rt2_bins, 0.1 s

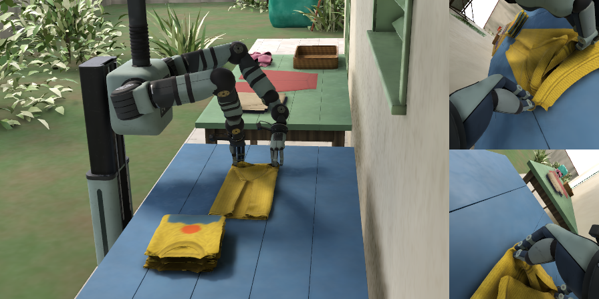R 351 140 823, 0 -5 -100, -1 100 -5, 0, tips 13 31 105, 18 41 105, 3 40 106, -10 38 102. L 501 139 822, 1 -8 -100, 0 100 -8, 0, tips 13 -32 105, 19 -43 106, 7 -43 106, -11 -38 102. Base. Camera 688 -1947 1640, -17 93 -34, 99 16 -4

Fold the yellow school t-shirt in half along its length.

0 128 124 134 130 128 128 255 128 128 128 128 128 128 128 128 128 128 128 128 128 125 134 130 129 128 255 128 128 128 128 128 128 128 128 128 128 128 128 128 128 128
